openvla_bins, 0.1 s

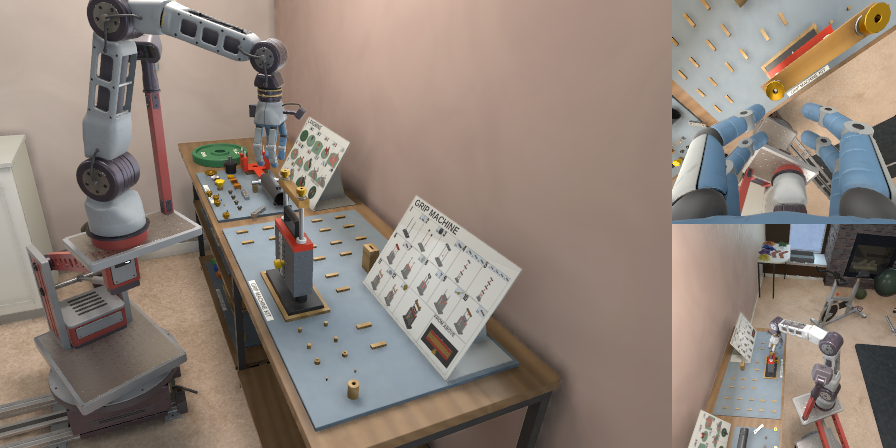R -168 -172 1252, -4 90 44, -19 43 -88, 41, tips 18 -28 147, 18 28 147, -18 28 147, -18 -28 147. Base. Camera 798, 4 -90 -44

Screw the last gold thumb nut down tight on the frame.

113 127 121 128 128 128 91 128 128 128 128 128 128 128 128 128 128 128 128 128 128 128
